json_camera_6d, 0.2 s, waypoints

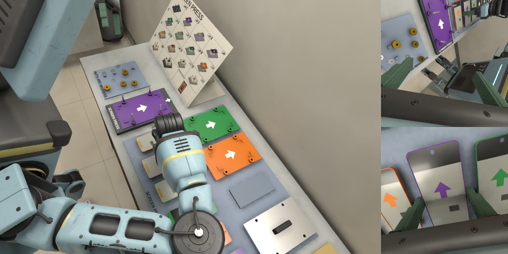R -81 111 832, -11 54 83, 46 77 -44, 76. L -283 -358 872, 9 98 16, -6 17 -98, 110. Base. Camera 1631, 10 -54 -83
{"right": {"position": [-0.081, 0.111, 0.832], "rotation": [0.880, -0.340, 0.333, 0.464, 0.769, -0.440], "gripper": 0.076}, "left": {"position": [-0.283, -0.358, 0.872], "rotation": [0.995, -0.075, -0.069, -0.055, 0.170, -0.984], "gripper": 0.110}, "base": [0.000, 0.000, 0.000]}

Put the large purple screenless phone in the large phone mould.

{"right": {"position": [-0.084, 0.091, 0.823], "rotation": [0.880, -0.340, 0.333, 0.464, 0.770, -0.439], "gripper": 0.073}, "left": {"position": [-0.283, -0.358, 0.872], "rotation": [0.995, -0.075, -0.069, -0.055, 0.170, -0.984], "gripper": 0.110}, "base": [0.000, 0.000, 0.000]}
